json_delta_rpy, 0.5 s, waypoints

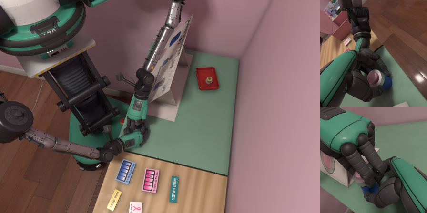R 372 104 19, -62 51 -60, 64 77 0, 31, tips 16 23 124, 25 69 125, 6 69 125, -10 43 56, -22 41 51. L 362 109 62, -1 -1 -100, -55 83 0, 36, tips 17 -22 124, 23 -72 125, 7 -73 125, -10 -43 56, -22 -42 51. Base. Camera 724 -54 939, -35 29 -89, 62 79 2

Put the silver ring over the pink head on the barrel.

{"right": {"position": {"x": -0.7, "y": -0.4, "z": -2.0}, "rotation": {"roll": -0.2, "pitch": 0.2, "yaw": 0.1}, "grip": 0.17, "thumb": {"thumb_x": 2.2, "thumb_y": 28.2, "thumb_z": -9.1}, "index": {"index_x": -2.9, "index_y": -16.2, "index_z": -4.9}, "middle": {"middle_x": -0.9, "middle_y": -12.0, "middle_z": -4.0}, "ring": {"ring_x": -0.2, "ring_y": -0.2, "ring_z": -0.1}, "little": {"little_x": 0.7, "little_y": -0.8, "little_z": 0.7}}, "left": {"position": {"x": 2.3, "y": -1.2, "z": 2.9}, "rotation": {"roll": 0.1, "pitch": 0.5, "yaw": 25.3}, "grip": 0.47, "thumb": {"thumb_x": -0.1, "thumb_y": 5.0, "thumb_z": -0.8}, "index": {"index_x": -0.2, "index_y": -4.8, "index_z": 0.0}, "middle": {"middle_x": 0.0, "middle_y": -4.0, "middle_z": 0.0}, "ring": {"ring_x": -0.1, "ring_y": -0.2, "ring_z": -0.3}, "little": {"little_x": 0.4, "little_y": 0.0, "little_z": 0.0}}, "base": {"forward": 0.0, "left": -0.1, "turn_left": 0.0}}
